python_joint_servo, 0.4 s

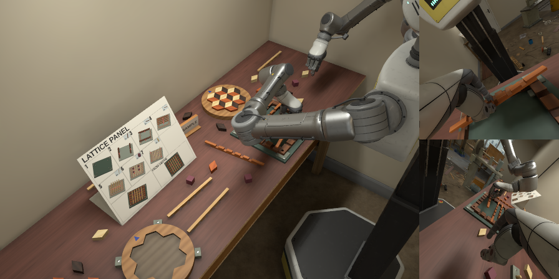R joints 86 84 -131 98 -15 44 58, 491 -371 931, 0 5 -100, -3 100 5, 15, tips 15 29 135, 17 73 135, 7 47 80, -11 44 71. L joints 60 22 -66 100 103 -93 -84, 426 -32 876, -5 0 -100, 99 16 -5, 0, tips 17 -41 133, 17 -62 135, 7 -48 67, -11 -46 60. Torso joints 774. Base. Camera -44 1077 1966, 45 -54 -71, -78 -62 -2
right.servo_j([1.510, 1.458, -2.295, 1.705, -0.256, 0.770, 1.012])
right.gripper.move(0.015)
right.move_thumb(0.015, 0.029, 0.135)
right.move_index(0.017, 0.073, 0.135)
right.move_middle(0.007, 0.047, 0.080)
right.move_ring(-0.011, 0.044, 0.071)
left.servo_j([1.039, 0.387, -1.158, 1.751, 1.801, -1.625, -1.470])
left.gripper.move(0.000)
left.move_thumb(0.017, -0.041, 0.133)
left.move_index(0.017, -0.062, 0.135)
left.move_middle(0.007, -0.048, 0.067)
left.move_ring(-0.011, -0.046, 0.060)
torso.move(0.774)
base.move(0.000, 0.000, 0.000)

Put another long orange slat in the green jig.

right.servo_j([1.507, 1.458, -2.294, 1.702, -0.254, 0.772, 1.008])
right.move_index(0.016, 0.073, 0.135)
right.move_ring(-0.011, 0.044, 0.070)
left.servo_j([1.059, 0.344, -1.171, 1.703, 1.804, -1.656, -1.522])
left.move_thumb(0.021, -0.080, 0.112)
left.move_index(0.027, -0.017, 0.105)
left.move_middle(0.007, -0.048, 0.068)
